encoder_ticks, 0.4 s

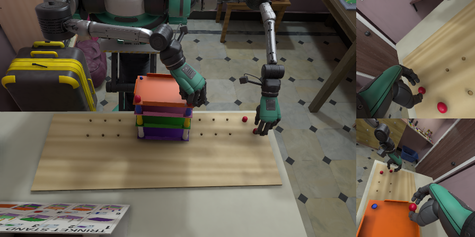R joints 113 -5 -89 70 -88 61 -163, 479 236 242, 1 -3 -100, 49 87 -3, 26, tips 15 26 124, 24 67 125, 7 67 126, -10 41 65, -22 40 58. L joints 57 102 -70 102 92 -31 3, 445 520 47, -1 0 -100, -100 0 1, 28, tips 15 -25 124, 24 -68 125, 7 -68 126, -10 -40 66, -21 -40 59. Torso joints 220. Camera 1029 158 862, -60 5 -80, 2 100 5
3331,1989,1038,2847,1045,2740,198,26,15,26,124,24,67,125,7,67,126,-10,41,65,-22,40,58,2692,3204,1256,3211,3094,1693,2078,28,15,-25,124,24,-68,125,7,-68,126,-10,-40,66,-21,-40,59,220

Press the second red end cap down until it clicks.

3334,1997,1051,2847,1055,2743,184,21,15,30,124,24,64,125,7,63,126,-10,41,65,-21,39,60,2692,3204,1256,3211,3094,1693,2078,28,15,-25,125,24,-68,125,7,-68,126,-10,-40,66,-21,-40,59,220
